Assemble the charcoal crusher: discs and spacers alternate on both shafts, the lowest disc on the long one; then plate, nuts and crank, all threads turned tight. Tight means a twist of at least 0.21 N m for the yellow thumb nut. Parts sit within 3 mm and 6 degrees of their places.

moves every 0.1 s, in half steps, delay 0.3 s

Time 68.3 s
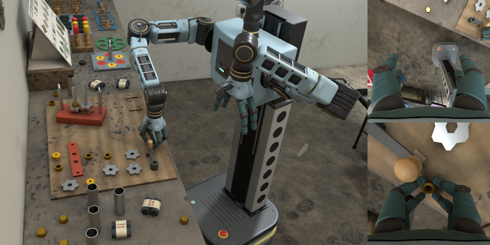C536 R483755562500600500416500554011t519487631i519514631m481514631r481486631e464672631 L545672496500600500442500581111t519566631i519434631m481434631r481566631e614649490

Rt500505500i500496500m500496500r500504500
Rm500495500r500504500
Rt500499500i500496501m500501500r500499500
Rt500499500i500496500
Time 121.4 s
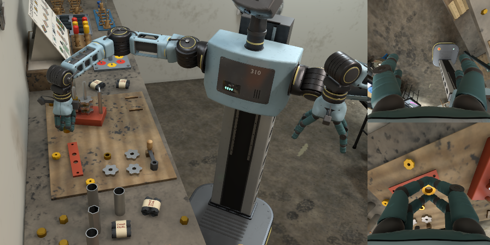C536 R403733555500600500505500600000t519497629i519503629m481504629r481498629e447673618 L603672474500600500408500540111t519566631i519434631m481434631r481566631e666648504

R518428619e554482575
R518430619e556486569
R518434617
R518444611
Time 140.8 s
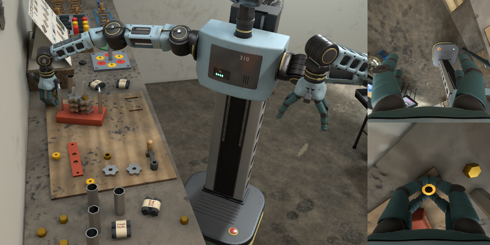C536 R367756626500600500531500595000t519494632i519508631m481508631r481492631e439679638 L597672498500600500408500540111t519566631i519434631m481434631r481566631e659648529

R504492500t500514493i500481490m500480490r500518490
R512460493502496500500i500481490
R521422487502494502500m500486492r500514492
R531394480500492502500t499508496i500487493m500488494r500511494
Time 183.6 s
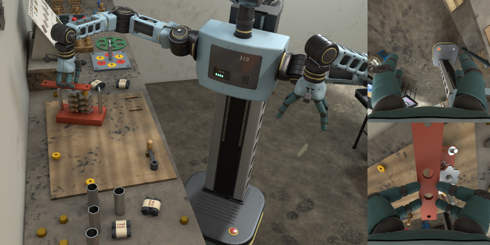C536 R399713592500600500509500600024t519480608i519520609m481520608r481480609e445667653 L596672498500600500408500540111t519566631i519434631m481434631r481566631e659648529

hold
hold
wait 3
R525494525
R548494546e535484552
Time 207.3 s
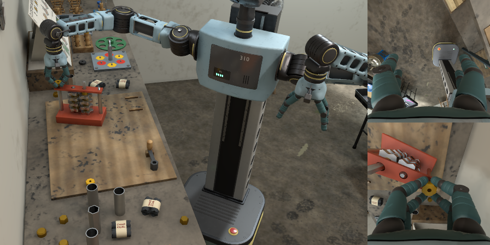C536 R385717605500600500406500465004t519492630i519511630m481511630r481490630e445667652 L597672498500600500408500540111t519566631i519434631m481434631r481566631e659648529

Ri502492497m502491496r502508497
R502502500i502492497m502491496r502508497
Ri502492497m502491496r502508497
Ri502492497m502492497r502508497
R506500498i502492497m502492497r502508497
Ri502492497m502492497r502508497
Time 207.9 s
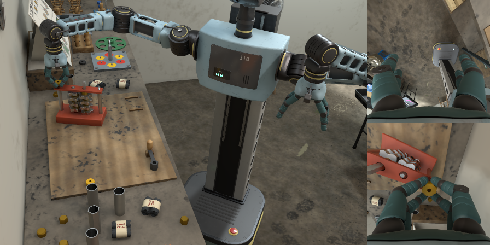C536 R385717605500600500406500465004t519492630i519512630m481511630r481490630e445667652 L597672498500600500408500540111t519566631i519434631m481434631r481566631e659648529

R506498496i502492497m502491497r502508497
R502496498i502492497m502491496r502508497
Ri502492497m502491496r502508497
R502500500i502492497m502491496r502508497
Ri502492497m502492497r502509497
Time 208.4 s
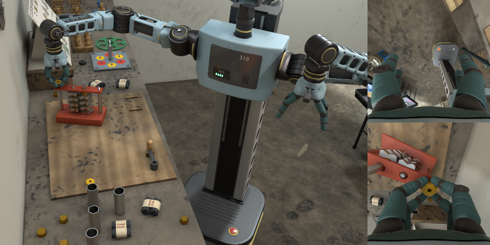C536 R385717605500600500406500465004t519492630i519512630m481511630r481490630e445667652 L596672498500600500408500540111t519566631i519434631m481434631r481566631e659648529

R502502500i502492497m502492497r502509497
R502504498i502492497m502492497r502509497
R504502496i502492497m502492497r502509497
Ri502492497m502492496r502509496
R502500494i502492497m502492496r502509496
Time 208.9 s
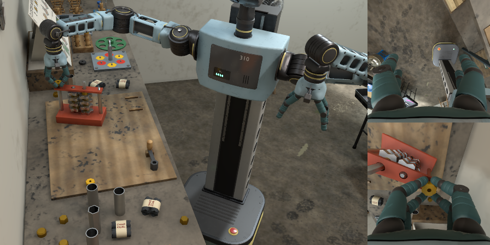C536 R385717605500600500406500465004t519491630i519511630m481511630r481490631e445667652 L597672498500600500408500540111t519566631i519434631m481434631r481566631e659648529

R502498498i502492497m502492496r502509496
R500498500i502492497m502492497r502509497
R500500500i502493497m502492497r502509496
R502502500i502493497m502492497r502509496
Ri502493497m502493497r502509496
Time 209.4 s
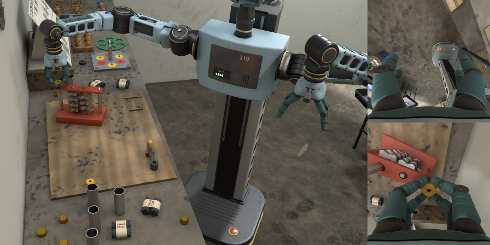C536 R385717605500600500406500465004t519491630i519511630m481511630r481489630e444668652 L597672499500600500408500540111t519566631i519434631m481434631r481566631e659648529

R502504498i502493497m502493497r502509496
R500502496i502493498m502492497r502509497
R500500496i502493498m502492497r502509497
R500498500i502493498m502493497r502509497
R500500502i502493497m502493497r502509496
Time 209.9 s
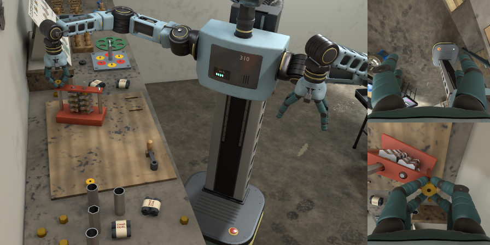C536 R385717605500600500406500465004t519491630i519511630m481511630r481489630e444667652 L597672498500600500408500540111t519566631i519434631m481434631r481566631e659648529

Ri502493497m502493497r502510496
R502502502i502493497m502493497r502510496
R502504502i502493497m502493497r502509496
R500504500i502493497m502493497r502509496
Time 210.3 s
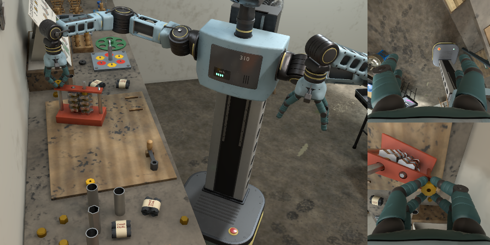C536 R384717605500600500406500465004t519491630i519511630m481511630r481489631e444668652 L597672498500600500408500540111t519566631i519434631m481434631r481566631e659648529

R498500502i502493497m502493497r502509496
Ri502493497m502493497r502509496
Ri502493497m502493497r502509496
R498498504i502493498m502493498r502509497
R500498504i502494498m502493498r502510497
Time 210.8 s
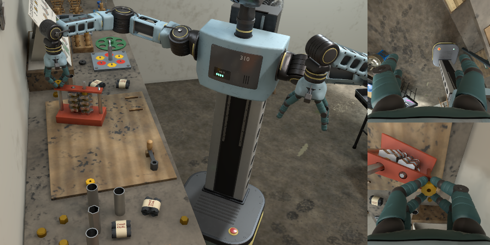C536 R384717605500600500406500465004t519491630i519511630m481511630r481489630e444667652 L597672498500600500408500540111t519566631i519434631m481434631r481566631e659648529

R500500504i502493498m502494498r502510497
R502502504i502493497m502494497r502510496
Ri502493497m502493497r502510496
R500504502i502493497m502493497r502510496
R500504504i502493497m502493497r502509496
R498502508i502493497m502493497r502509496
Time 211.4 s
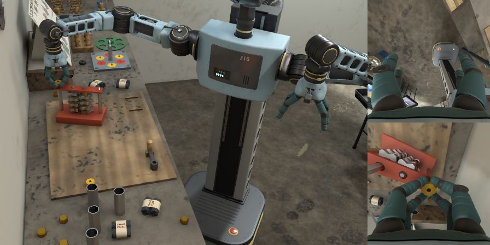C536 R384717605500600500407500465004t519491630i519511630m481510630r481489631e445667652 L597672498500600500408500540111t519566631i519434631m481434631r481566631e659648529

R500500506i502493497m502493497r502509496
R502500502t499504499i502493497m502493497r502509496
Ri502493497m502493497r502509496
R502502502i502493497m502493497r502509496
R502504502i502492497m502493496r502509496
Ri502492497m502493497r502509497
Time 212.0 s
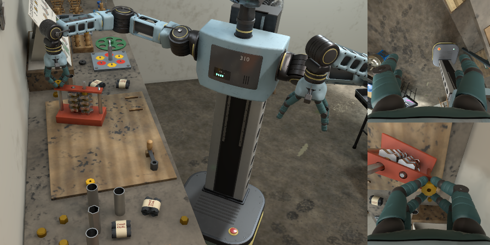C536 R384717605500600500407500465004t519491630i519511630m481511630r481489630e445667652 L597672498500600500408500540111t519566631i519434631m481434631r481566631e659648529

R502502506i502492497m502492497r502509497
R502500508i502492497m502492497r502509497
Ri502492497m502492497r502509497
R504498508i502492497m502492497r502508497
R504498504i502492497m502492497r502508497
R502500502i502492497m502491497r502508497
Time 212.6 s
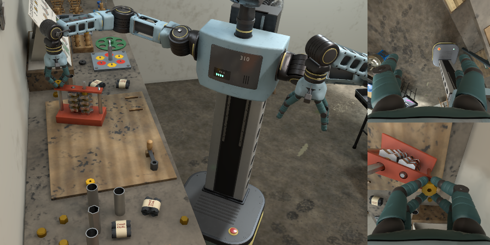C536 R385717605500600500407500465004t519492630i519512630m481511630r481490630e445667653 L597672498500600500408500540111t519566631i519434631m481434631r481566631e659648529

Ri502491496m502491496r502508496
R502502502i502491497m502491496r502508496
R502504502i502491496m502491496r502508496
R504504504i502492497m502492497r502508497
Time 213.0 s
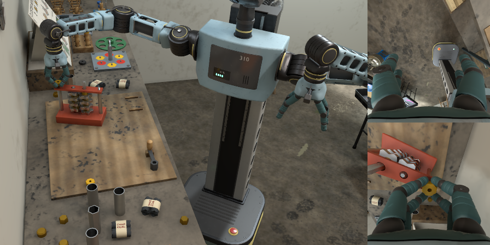C536 R385717605500600500407500464004t519492630i519512630m481511630r481490630e445667653 L597672498500600500408500540111t519566631i519434631m481434631r481566631e660648529

R504502506i502492497m502492497r502508497
R506500508i502492497m502492497r502508497
R506498504i502492497m502491496r502508497
R504500500i502491497m502491496r502508497
Ri502491497m502491496r502507497
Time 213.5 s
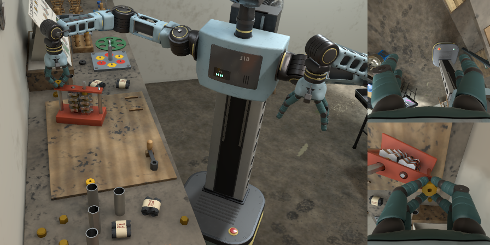C536 R385717605499600500406499465004t519492630i519512630m481511630r481490630e445667653 L597672498500600500408500540111t519566631i519434631m481434631r481566631e659648529

R502502500i502491497m502491496r502508497
Ri502491497m502491497r502508497
R504504500i502491497m502491497r502508497
R506502500i502492497m502491497r502508497
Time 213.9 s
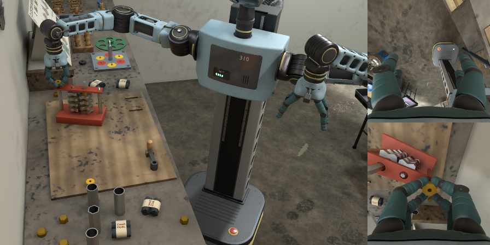C536 R385717605500600500406500465004t519492630i519512630m481512630r481490630e445667653 L597672498500600500408500540111t519566631i519434631m481434631r481566631e659648529

R508500500i502492497m502491496r502508497
R504500502i502492497m502491496r502508497
R502502502i502491497m502491496r502508497
Ri502491497m502491496r502508497
R502502502i502492497m502491497r502508497
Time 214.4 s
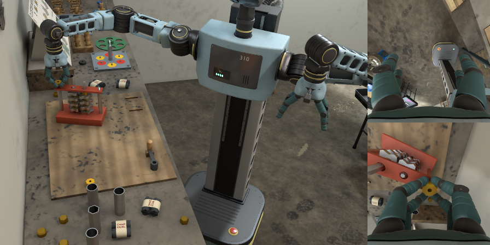C536 R385717605499600500406499465004t518492630i519512630m481512630r481490630e445667653 L597672498500600500408500540111t519566631i519434631m481434631r481566631e659648529

Ri502492497m502491497r502508497
R504500500i502491497m502491497r502508497
R506498500i502491497m502491496r502508497
R508498498i502491497m502491496r502508497
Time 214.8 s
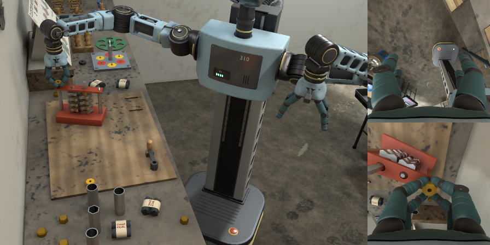C536 R385717605499600500406500465004t518492630i519512630m481511630r481490630e445667653 L597672498500600500408500540111t519566631i519434631m481434631r481566631e659648529

R508496498i502491497m502491496r502508497
R504494498i502491497m502491496r502508497
R502496498i502491497m502491496r502508497
R502498498i502491496m502491496r502508496
R504500498i502492496m502491496r502508496
